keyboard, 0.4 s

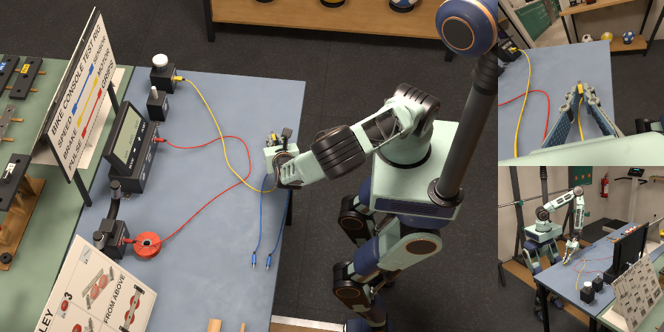R 14 1493 1169, -12 52 84, 99 -2 15, 11. Base. Camera 1523, -3 81 58, 100 4 0

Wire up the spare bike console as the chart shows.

> a24 r41 s13 i6 q6 l7 x11
